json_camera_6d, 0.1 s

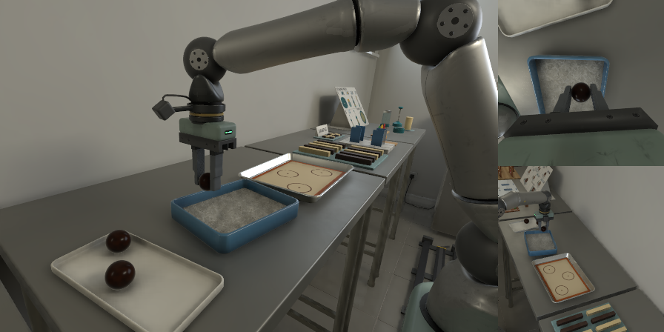R -83 30 534, -4 95 30, -77 -22 60, 35. Base. Camera 1183, 4 -95 -30
{"arm": {"position": [-0.083, 0.030, 0.534], "rotation": [-0.634, 0.214, -0.743, -0.772, -0.219, 0.596], "gripper": 0.035}, "base": [0.000, 0.000, 0.000]}

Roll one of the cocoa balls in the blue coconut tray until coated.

{"arm": {"position": [-0.083, 0.031, 0.535], "rotation": [-0.631, 0.212, -0.746, -0.775, -0.216, 0.594], "gripper": 0.035}, "base": [0.000, 0.000, 0.000]}
